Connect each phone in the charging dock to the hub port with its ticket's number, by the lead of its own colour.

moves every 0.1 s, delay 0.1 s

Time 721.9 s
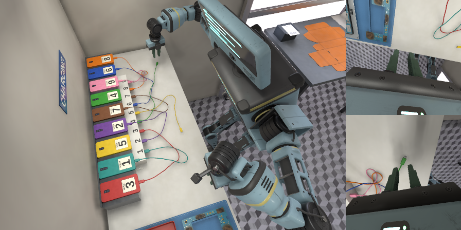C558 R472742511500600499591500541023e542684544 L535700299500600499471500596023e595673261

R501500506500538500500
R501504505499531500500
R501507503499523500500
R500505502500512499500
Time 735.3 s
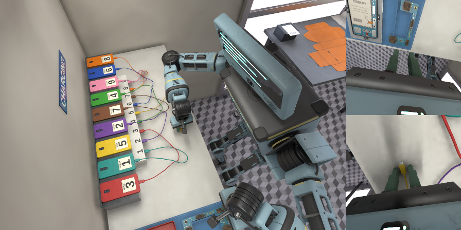C558 R510759382500600500407500464023e498705458 L545700269500600499472500596023e605673232

hold
R500501500499500500477
hold
hold
hold
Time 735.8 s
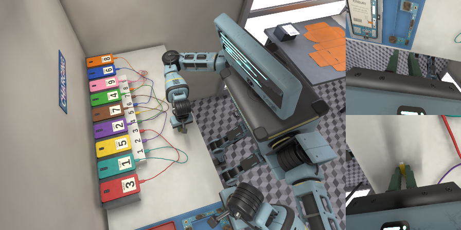C558 R510758382500600500407500464012e498705458 L545700270500600499472500596023e605673232

R499500499
hold
hold
hold
R500488500
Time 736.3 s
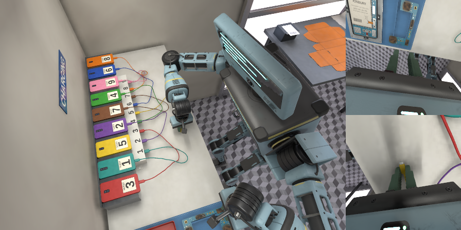C558 R510758382500600500407500464011e498705458 L545700269500600499472500596023e605673232

R500474499500502500500
R496462496501509500500e494478493
R491457491501518500500e493476488
R486463486500528499500e494480486
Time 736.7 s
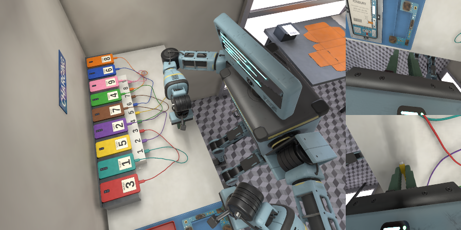C558 R508746380499600500403500474011e496699457 L545700270500600499472501596023e605673232

R482473483500535499500
R480477481500538500500
R480479481500538500500
R478481481500538500500
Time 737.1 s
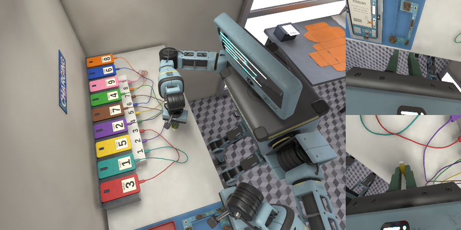C558 R501733373500600500404500527011e494692450 L545700269500600499472501596023e605673232

R474484481500538500500
R465489480500537500500
R457495480500534500500e498491479
R453500481499532500500
